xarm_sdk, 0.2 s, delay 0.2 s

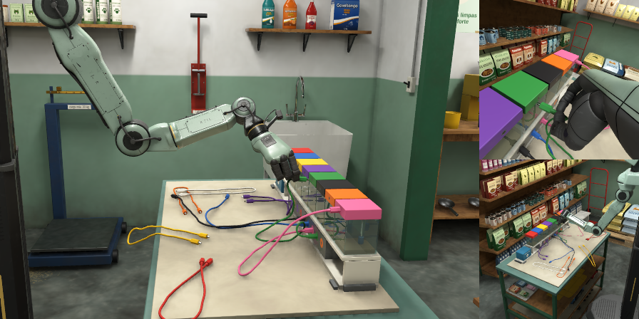R 690 -246 195, 40 -9 -91, -7 -100 7, 0, tips 24 48 128, 25 65 132, 8 54 75, -13 52 67. Base. Camera 31 -1440 595, 37 90 -24, 93 -37 2
arm.set_servo_cartesian([689.6, -246.0, 195.1, 175.9, -23.8, -2.4])
arm.set_gripper_position(0)
arm.move_thumb(23.7, 48.4, 128.2)
arm.move_index(24.9, 65.1, 131.7)
arm.move_middle(8.0, 54.4, 75.4)
arm.move_ring(-13.5, 52.0, 66.9)
base.move(0.0, 0.0, 0.0)

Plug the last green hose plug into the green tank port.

arm.set_servo_cartesian([688.8, -246.1, 194.6, 175.9, -23.9, -2.3])
arm.move_thumb(24.6, 61.2, 121.3)
arm.move_index(27.7, 50.2, 123.0)
arm.move_middle(8.0, 54.2, 74.2)
arm.move_ring(-14.2, 52.5, 66.6)
base.move(-0.1, 0.0, 0.0)
